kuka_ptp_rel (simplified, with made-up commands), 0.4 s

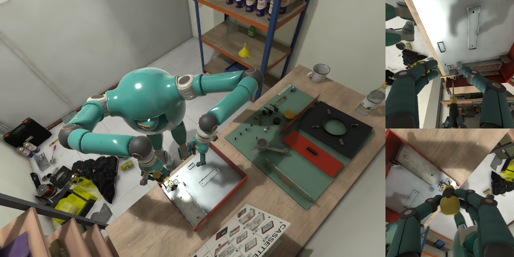R joints 141 35 -86 73 -64 96 -3, 500 28 205, 4 -5 -100, -32 -95 4, 22, tips 0 -21 144, 12 17 145, -12 19 146. L joints 121 93 -79 123 -62 72 72, 428 192 142, 11 -35 -93, 96 27 1, 46, tips 0 32 145, 12 -31 147, -12 -31 146. Torso joints 410. Base. Camera 820 223 972, -56 -1 -83, 17 98 -13

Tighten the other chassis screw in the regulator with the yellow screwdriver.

R: PTP_REL {A1 -3.30, A2 1.80, A3 5.69, A4 3.04, A5 -3.65, A6 0.05, A7 -44.19}
R: GRIP(7.4)
L: PTP_REL {A1 0.12, A2 0.01, A3 0.07, A4 -0.02, A5 0.05, A6 0.10, A7 0.04}
L: GRIP(45.4)
